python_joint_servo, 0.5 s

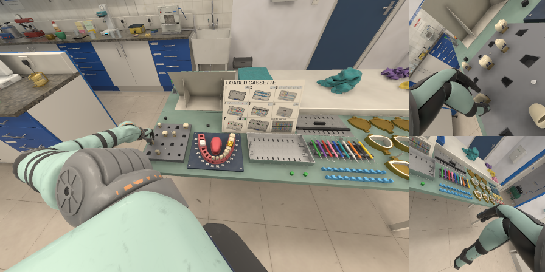R joints 35 -12 18 130 59 -164 57, 438 -224 1041, 0 0 -100, 100 0 0, 81, tips 13 -10 103, 18 89 104, 3 90 105. L joints -47 57 23 92 58 -35 44, 153 687 823, 0 1 -100, -69 -72 -1, 18, tips 13 -19 105, 13 -60 106, 6 -37 62. Torso joints 302. Base. Head 52 45. Camera 76 66 1430, 39 55 -74, 78 -62 -5
right.servo_j([0.616, -0.209, 0.312, 2.276, 1.032, -2.858, 0.990])
right.gripper.move(0.081)
right.move_thumb(0.013, -0.010, 0.103)
right.move_index(0.018, 0.089, 0.104)
right.move_middle(0.003, 0.090, 0.105)
left.servo_j([-0.824, 0.994, 0.409, 1.601, 1.007, -0.611, 0.763])
left.gripper.move(0.018)
left.move_thumb(0.013, -0.019, 0.105)
left.move_index(0.013, -0.060, 0.106)
left.move_middle(0.006, -0.037, 0.062)
torso.move(0.302)
base.move(0.000, 0.000, 0.000)
head.move(0.899, 0.784)

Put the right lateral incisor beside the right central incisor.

left.servo_j([-0.827, 1.005, 0.405, 1.598, 1.025, -0.614, 0.761])
left.gripper.move(0.002)
left.move_thumb(0.013, -0.030, 0.105)
left.move_index(0.013, -0.050, 0.106)
head.move(0.898, 0.784)
